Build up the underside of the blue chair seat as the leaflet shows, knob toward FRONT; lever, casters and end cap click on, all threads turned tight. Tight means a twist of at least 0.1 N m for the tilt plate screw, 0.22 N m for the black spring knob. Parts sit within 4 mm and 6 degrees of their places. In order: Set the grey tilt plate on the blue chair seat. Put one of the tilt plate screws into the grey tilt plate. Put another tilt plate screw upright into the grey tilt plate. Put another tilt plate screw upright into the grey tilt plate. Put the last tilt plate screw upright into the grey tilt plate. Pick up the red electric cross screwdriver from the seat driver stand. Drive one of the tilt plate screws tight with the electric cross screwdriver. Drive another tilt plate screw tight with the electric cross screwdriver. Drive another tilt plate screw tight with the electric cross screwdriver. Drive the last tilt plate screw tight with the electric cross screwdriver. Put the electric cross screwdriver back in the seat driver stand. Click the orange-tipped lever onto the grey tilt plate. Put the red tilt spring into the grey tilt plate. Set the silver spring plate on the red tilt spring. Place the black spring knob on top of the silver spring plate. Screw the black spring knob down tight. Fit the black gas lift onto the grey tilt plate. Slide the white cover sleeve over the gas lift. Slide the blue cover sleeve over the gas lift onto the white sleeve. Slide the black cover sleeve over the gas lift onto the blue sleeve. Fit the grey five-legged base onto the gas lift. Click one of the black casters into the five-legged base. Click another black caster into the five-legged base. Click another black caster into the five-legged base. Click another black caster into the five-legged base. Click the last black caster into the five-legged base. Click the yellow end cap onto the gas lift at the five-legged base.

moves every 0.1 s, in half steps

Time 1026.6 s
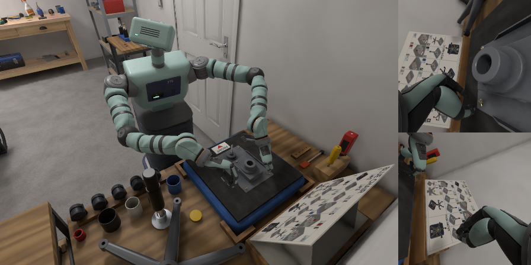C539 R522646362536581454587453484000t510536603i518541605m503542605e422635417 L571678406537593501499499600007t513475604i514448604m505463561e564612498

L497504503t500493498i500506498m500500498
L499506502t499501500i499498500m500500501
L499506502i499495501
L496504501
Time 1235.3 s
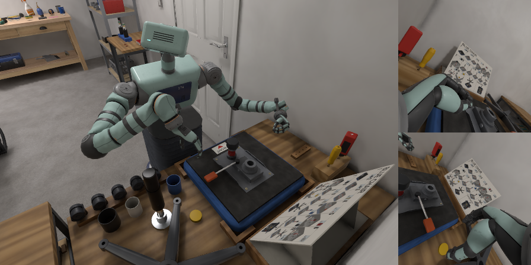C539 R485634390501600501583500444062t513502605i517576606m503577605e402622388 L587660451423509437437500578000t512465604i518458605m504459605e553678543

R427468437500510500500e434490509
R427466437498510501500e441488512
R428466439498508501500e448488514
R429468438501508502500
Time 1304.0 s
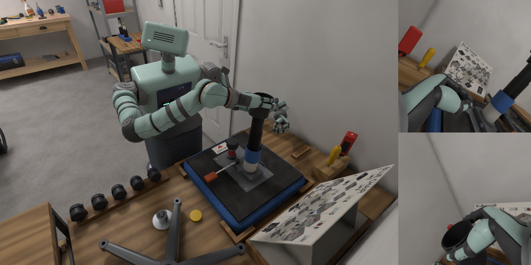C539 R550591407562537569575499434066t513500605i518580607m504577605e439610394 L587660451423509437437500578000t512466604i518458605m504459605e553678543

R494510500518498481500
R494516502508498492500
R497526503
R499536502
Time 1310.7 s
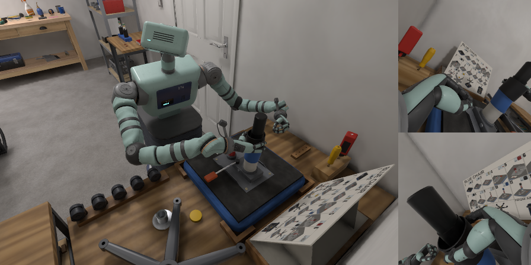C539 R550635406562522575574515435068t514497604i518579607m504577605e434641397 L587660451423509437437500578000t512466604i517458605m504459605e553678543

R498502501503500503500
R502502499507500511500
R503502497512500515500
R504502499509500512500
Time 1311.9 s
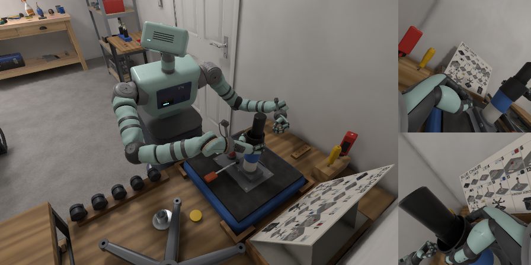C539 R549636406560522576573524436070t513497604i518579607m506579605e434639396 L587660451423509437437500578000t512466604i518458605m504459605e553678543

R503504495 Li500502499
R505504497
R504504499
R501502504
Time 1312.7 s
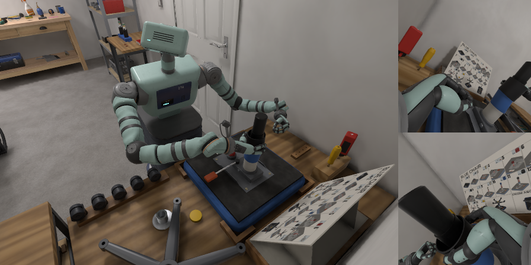C539 R550636406560522577573524436070t514495604i518579607m505578605e435639397 L587660451423509437437500578000t512466604i518458605m504459605e553678543

R499502502
hold
R502502499504500507500
R505502497508500514500
R506502500
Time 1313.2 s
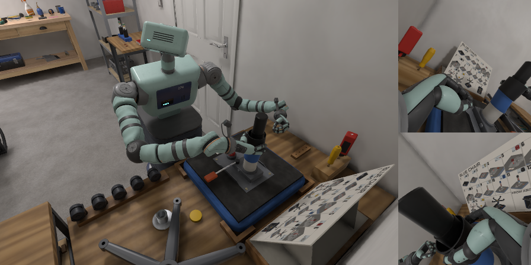C539 R551636405559523577572529437071t514495604i518579607m505578605e436637396 L587660451423509437437500578000t512466604i518458605m504459605e553678543

R507504504
R502506508 Li500503499
R496504509
R493504506t500514502m498494500
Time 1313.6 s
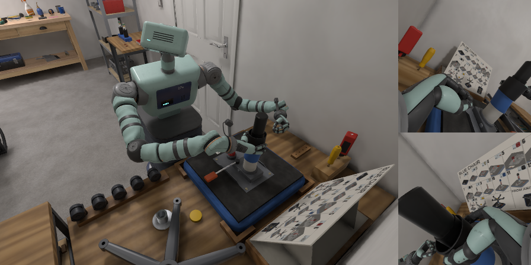C539 R551637406559523577571530437071t514495604i518579607m506578605e437637396 L587660451423509437437500578000t512466604i518458605m504459605e553678543

R490506503
R489506499
R492504494
R498504492
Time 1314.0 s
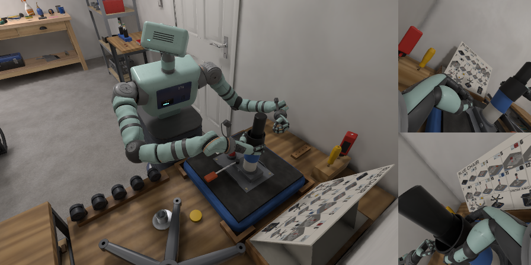C539 R550637406559523577571530436071t514496604i518579607m506580605e435638396 L587660451423509437437500578000t512466604i518458605m504459605e553678543

R502504493
R505504497t499512501m497491499
R508504498
R505504503 Li499503499
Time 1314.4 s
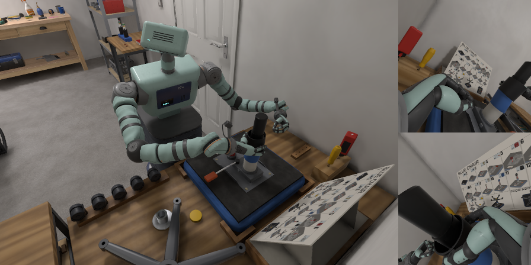C539 R551637405559523577571530437072t514493604i518579607m504577605e437638397 L587660451423509437437500578000t512466604i518458605m504459605e553678543

R498504507m498495500
hold
hold
hold
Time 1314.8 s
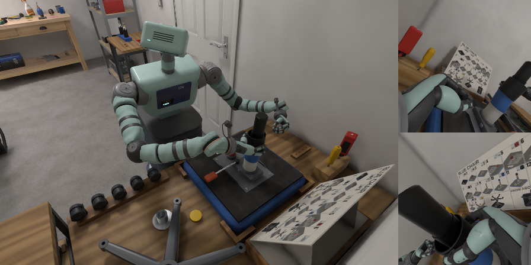C539 R551637406559523577571530437072t514494604i518579607m504579605e436638396 L587660451423509437437500578000t512466604i518458605m504459605e553678543

R499498502498500501500
R498494501495500497500 Li500502499
R498490501492500492500
R499486502491500488500
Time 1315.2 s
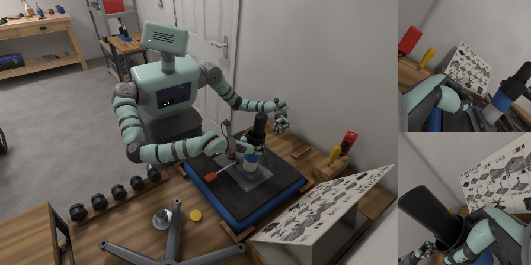C539 R551636406560524576572524435070t514496604i518579607m502578605e436638396 L587660451423509437437500578000t512466604i518458605m504459605e553678543

R499484502488500485500m501493500
R498484501485500483500t499511501m501493500
R498482501485500483500
R498484501485500483500t498510501
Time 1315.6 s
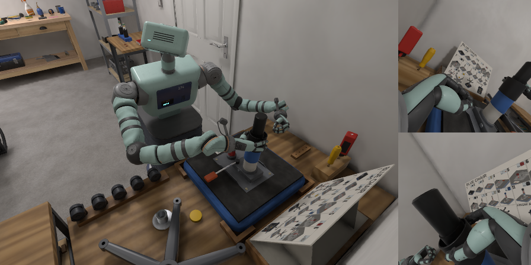C539 R551633406563525574575508434065t514500605i518579607m503576605e435641397 L587660451423509437437500578000t512466604i518458605m504459605e553678543

R496490501491500488500m501494500
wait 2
Li500503499
hold
Li499503499
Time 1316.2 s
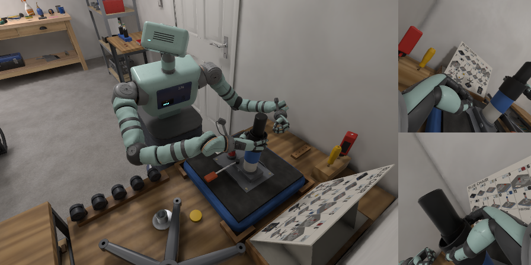C539 R551633406564525573575503434065t513500605i518579607m503576606e434642397 L587660451423509437437500578000t512466604i518458605m504459605e553678543

R499498502
hold
hold
Li500503499
Rt497508501
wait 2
R496496499
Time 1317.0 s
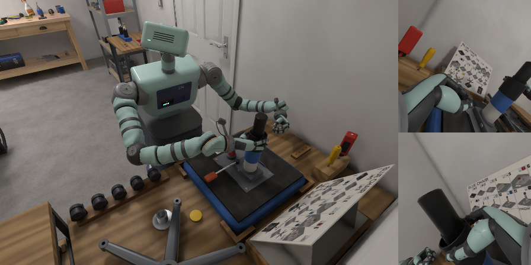C539 R551633406564525573575504434065t513500605i518579607m503576606e435642397 L587660451423509437437500578000t512466604i518458605m504459605e553678543

R494496500
R494498500
R494500500
R494504500
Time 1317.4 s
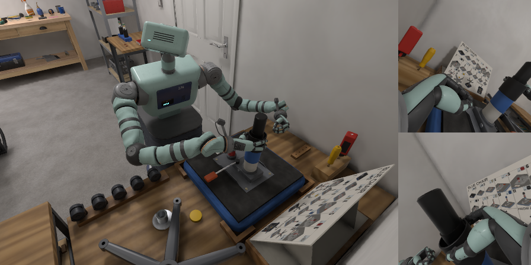C539 R550633405564524573575504434065t512500605i518579607m503576606e434643397 L587660451423509437437500578000t512466604i518458605m504459605e553678543

R496506501
R498506501 Li500502499
R498506501
R496504501
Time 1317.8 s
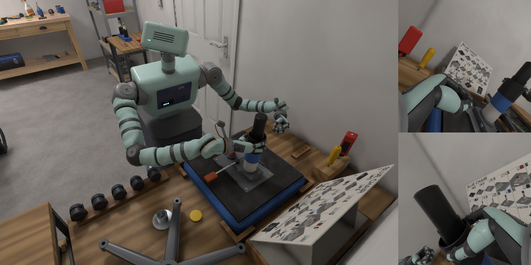C539 R550635405564524573575504434065t512500605i518579607m503576606e434644398 L587660451423509437437500578000t512466604i518458605m504459605e553678543

hold
R499498502
hold
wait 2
R496500501
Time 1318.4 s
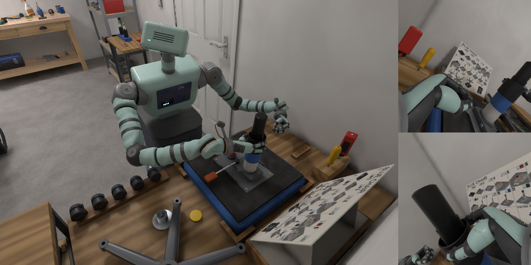C539 R550636405564524573575504434065t513500605i518579607m503576606e434644398 L587660451423509437437500578000t512466604i518458605m504459605e553678543

Li499503499
R497502503
R499502502
R499502502
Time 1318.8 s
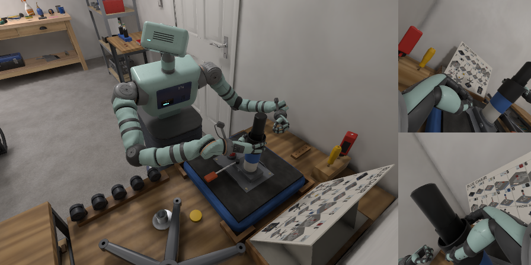C539 R550636405564524573575503434065t513500605i518579607m504576606e433645398 L587660451423509437437500578000t512466604i518458605m504459605e553678543

hold
hold
R498496501
hold
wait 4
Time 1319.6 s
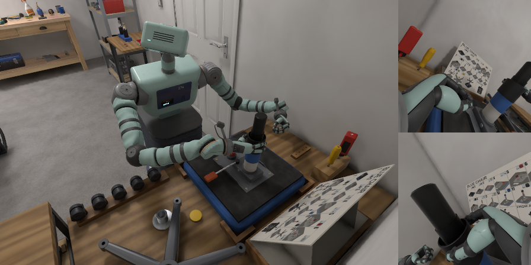C539 R550636405564524573575503434065t513500605i518579607m504576606e433645398 L587660451423509437437500578000t512466604i518458605m504459605e553678543

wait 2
Rt498507500 Li500502499
Rt499503500m500497500
Rt500499500m500501500
Ri500501500
Rt500499500i500502499m500502500
Rt500499500m500503500
Rt500497500m500504500
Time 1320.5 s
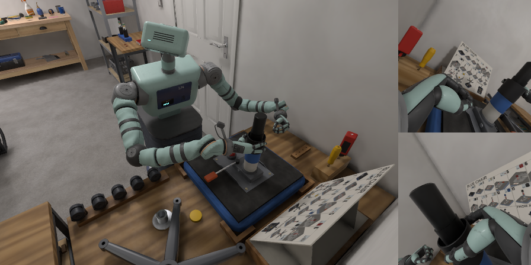C539 R550636405564525573575503434068t513497605i518578607m504578606e433645398 L587660451423509437437500578000t512466604i518458605m504459605e553678543

Rt500494499i500506499m500510500
Rt500493499i500509498m500509500
Rt500494498i500510497
Rt500498500
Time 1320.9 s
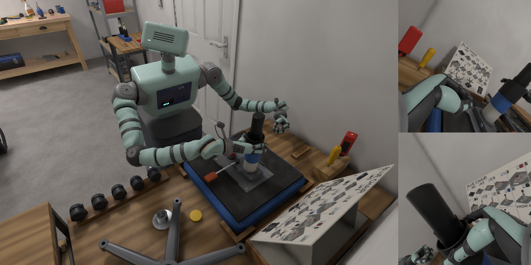C539 R550636405564525573575503434081t513489603i518584606m504588606e433645398 L587660451423509437437500578000t512466604i518458605m504459605e553678543

hold
R496496501
hold
Li500503499
hold
Li499503499
hold
R494496500
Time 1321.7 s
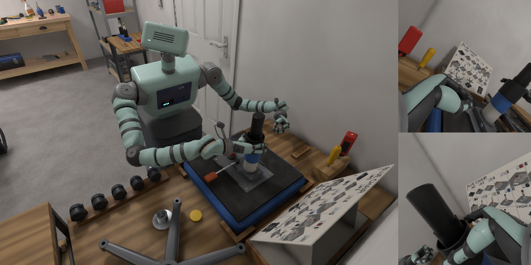C539 R550636405564525573575503434081t513490603i518585606m504588606e433645398 L587660451423509437437500578000t512466604i518458605m504459605e553678543

R490494494
R478486481 Li500503499
R466474466
R455472454499502502500
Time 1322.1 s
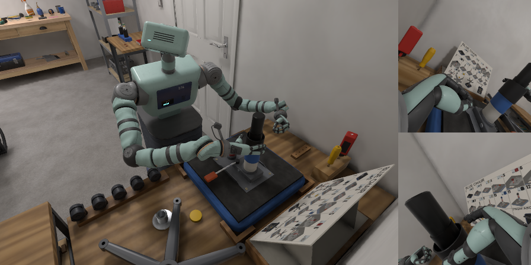C539 R546634401564525573575503434081t513490603i518585606m504588606e430643396 L587660451423509437437500578000t512466604i518458605m504459605e553678543

R446480446495504505500
R440498440492506510500
R437520436490510517500
R435534435487512520500
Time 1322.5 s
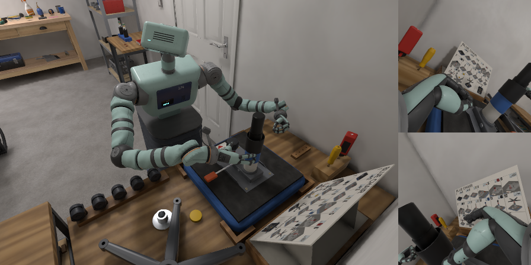C539 R533634387565534568571506429081t513490603i518585606m504588606e419640393 L587660451423509437437500578000t512466604i518458605m504459605e553678543

R434538433487512520500
R434540433487512520500
R435540435487512522500
R437538434487514522500
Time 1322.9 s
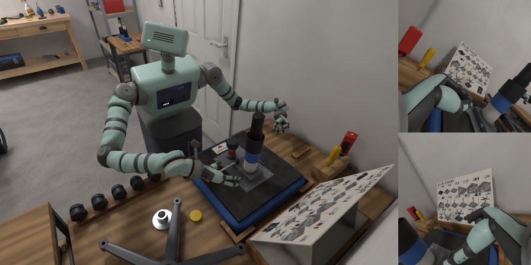C539 R521643373565549559564508423081t513490603i518585605m504588606e409637391 L587660451423509437437500578000t512466604i518458605m504459605e553678543

R436538432485514521500
R436538432485512521500
R437540434487512522500
R437540434487514522500
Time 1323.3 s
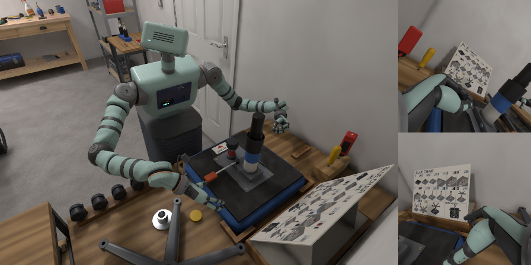C539 R507653357561564546554509416081t513490603i518585605m504588606e402635391 L587660451423509437437500578000t512466604i518458605m504459605e553678543

R437540434485512523500 Li500502499
R437538434487512520500
R437538436487514520500
R437538436485514523500
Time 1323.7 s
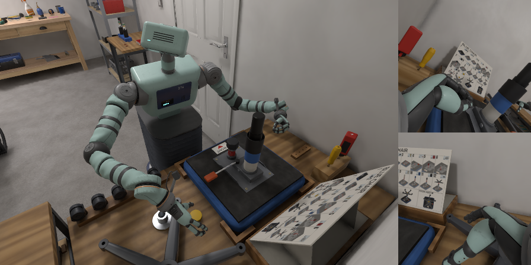C539 R491664339552579532543508410081t513490603i518586605m504588606e398634391 L587660451423509437437500578000t512466604i518458605m504459605e553678543

R439540434485512523500
R439540434487512520500
R439540436487514520500
R439540436485514521500
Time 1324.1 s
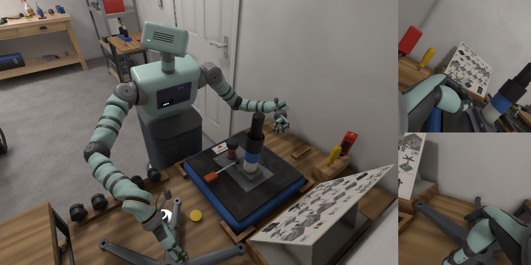C539 R477674323541589519533505406081t513490603i518586605m504588606e399634391 L587660451423509437437500578000t512466604i518458605m504459605e553678543

R439540434485514523500
R450532445488512518500
R465522462491508513500
R480510480494504508500
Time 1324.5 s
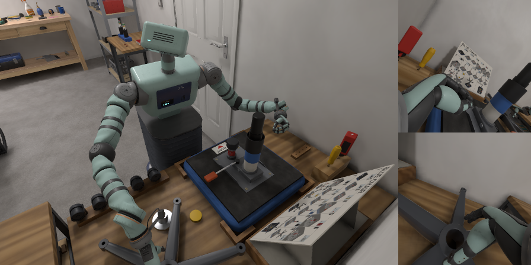C539 R466683311530595508525501403081t513490603i518586605m504588606e404635390 L587660451423509437437500578000t512466604i518458605m504459605e553678543

Li499503499
hold
R499498502
R499498502
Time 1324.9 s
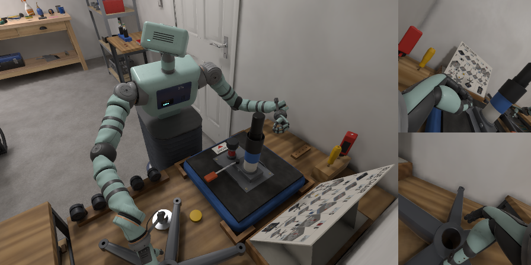C539 R465683309529596507524500403081t513490603i518587605m504588606e405635390 L587660451423509437437500578000t512466604i518458605m504459605e553678543

hold
hold
Li500503499
R499494504
hold
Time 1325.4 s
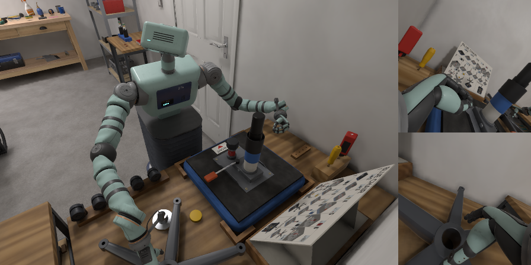C539 R465683310529596507524500403081t513490603i518587605m504588606e405635390 L587660451423509437437500578000t512466604i518458605m504459605e553678543

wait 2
Ri500503499
Rt500494498i500510496m500505498
Rt500486493i500517491m500513493
Rt498483489i500519488m500515491
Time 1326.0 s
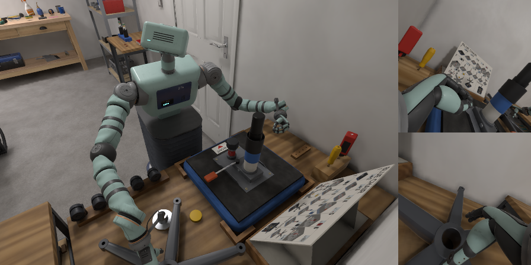C539 R465683310529596507524500403081t513483601i518596601m504594603e405635390 L587660451423509437437500578000t512466604i518458605m504459605e553678543

Rt499486489i500515489m500514490
Rt500492492i500511490m500511491
Ri500507493
Ri500504495
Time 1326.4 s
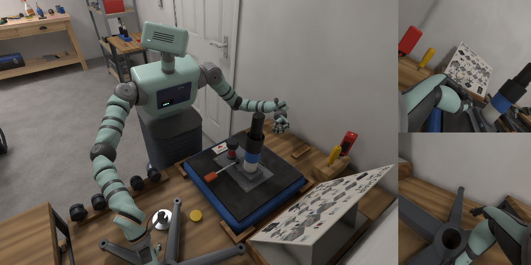C539 R465683310529596507524500403081t512470590i518609593m504609592e405635390 L587660451423509437437500578000t512466604i518458605m504459605e553678543

Ri500503496
Ri500503496
Ri500503496 Li500502499
Ri500502496
hold
R499498502t500501501i500496501m500499501
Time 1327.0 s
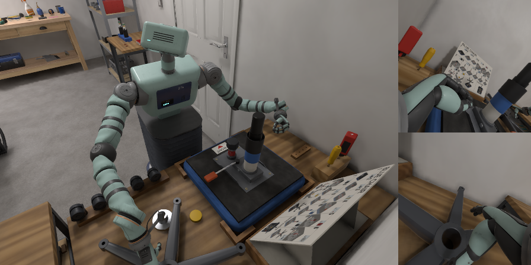C539 R465683310529596507524500403081t513469589i517611590m504610591e405635390 L587660451423509437437500578000t512466604i518458605m504459605e553678543

R498516501t500504504i500490507m500494505
R495540497i500494505m500495504
R495550497t500504503i500494504m500495504
R496544499t500502502i500496503m500495504
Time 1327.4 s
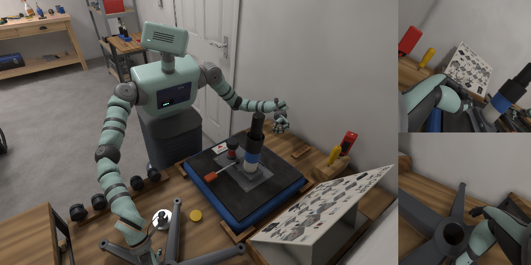C539 R465689309529596507524500403081t513472593i517604595m504606595e408638391 L587660451423509437437500578000t512466604i518458605m504459605e553678543

R496532501499500502500t500502501
R497522503t500502502
R499512504500500500500t500503502 Li499503499
R499502504t500503502
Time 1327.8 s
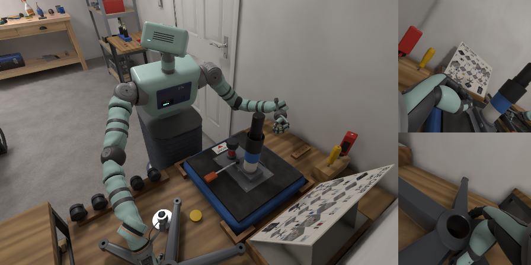C539 R465697308528596507524500403081t513476596i517600598m504601598e412640392 L587660451423509437437500578000t512466604i518458605m504459605e553678543

Rt500501500i500499500m500499500
Rt500498499i500500499m499500500
Rt500500501i501498501m500499500
Rt500505503i501496503m500496503
Rt500505503i500497503
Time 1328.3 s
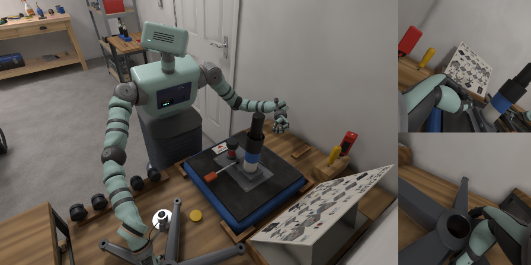C539 R464697308528596507524500403081t513478597i518598599m503600599e412640392 L587660451423509437437500578000t512466604i518458605m504459605e553678543

Rt500505503i500495503m500496503
Ri500493504m500495503
Rt500503501i500493504m500495503
Rt500502501i500493503m500495503
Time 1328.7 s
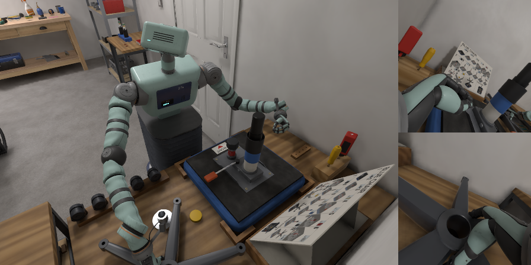C539 R464697308528596507524500403081t513483600i518592603m503594603e412640392 L587660451423509437437500578000t512466604i518458605m504459605e553678543

Rt500503502i500494502m500495502
Rt500503502m500494501
Rt500506503m500495500
Rt500508503i500496501m500499500
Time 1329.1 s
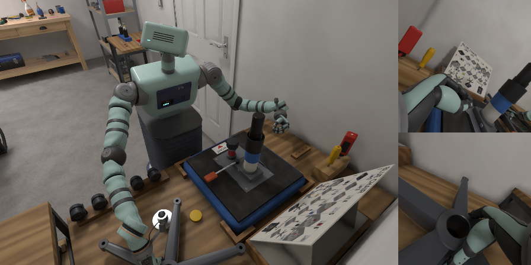C539 R464697308528596507524500403081t513485602i517588605m504588605e412640392 L587660451423509437437500578000t512466604i518458605m504459605e553678543

Rt500503501i500493501
Rt500502501 Li500502499
Ri501494500
Ri501494501
Ri501493501
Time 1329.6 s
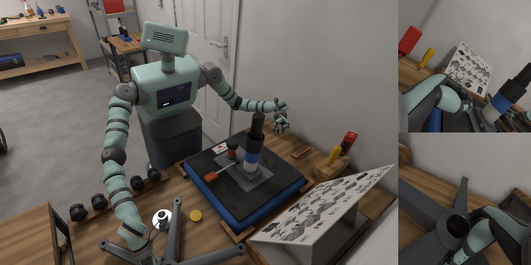C539 R464697308528596507524500403081t513486602i517583605m504589605e412640392 L587660451423509437437500578000t512466604i518458605m504459605e553678543

Ri501493501
hold
Ri501493501
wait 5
Ri501496500
Rt500517505i501490502m500494501
Rt501536505i501477501m500487501
Rt502554500i500465497m500481500
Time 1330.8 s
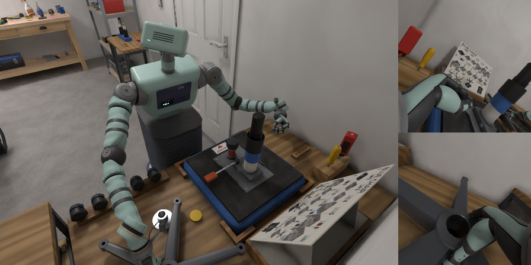C539 R464697308528596507524500403081t513489603i516580605m504587605e412640392 L587660451423509437437500578000t512466604i518458605m504459605e553678543

Rt502553498i501465496m499480500 Li500503499
Ri501465496
Rm499480500
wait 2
R497496505
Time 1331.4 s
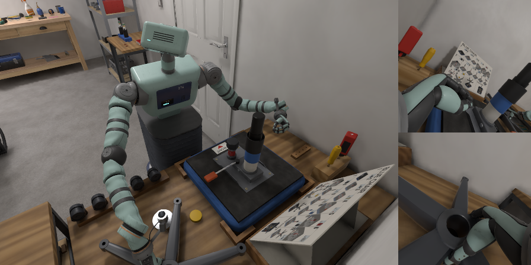C539 R465697308527596507524500403075t513494605i516579605m505586605e413640392 L587660451423509437437500578000t512466604i518458605m504459605e553678543

R497492505
R497486505
R495480505
R496472507501500496500
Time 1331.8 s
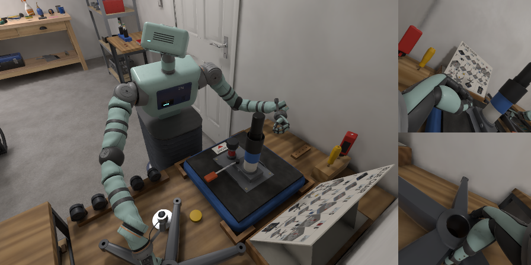C539 R464697308527596507524500403075t513495605i516578605m505586605e410640392 L587660451423509437437500578000t512466604i518458605m504459605e553678543

R495464512t501547497
R495456518e472482495
R496454524e468480496
R493442527499500498500
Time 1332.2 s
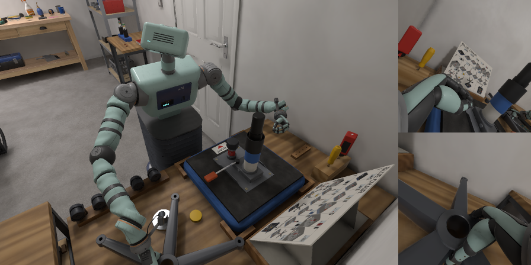C539 R464691312528596507524500403075t511495604i515578605m505586605e403638391 L587660451423509437437500578000t512466604i518458605m504459605e553678544

R493438529
R494440533t504550496i501467496m499482500
R497438536
R502428537
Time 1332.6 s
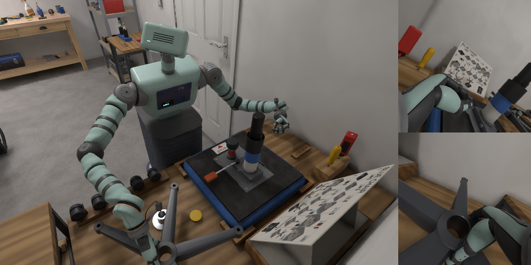C539 R463680318528596507524500403074t511495605i514579605m505585605e393633391 L587660451423509437437500578000t512466604i518458605m504459605e553678544

R505422540
R505420540
R502422539
R502436531
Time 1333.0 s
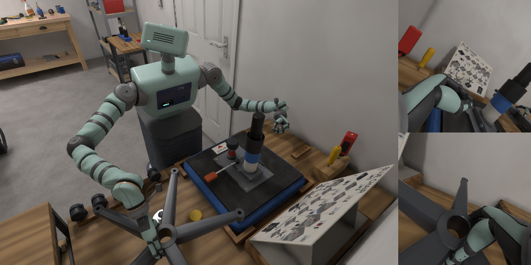C539 R464667326528596507524500403074t511495605i514579605m505585605e386626392 L587660451423509437437500578000t512466604i518458605m504459605e553678544

R501452520
R501470510
R500480506
hold
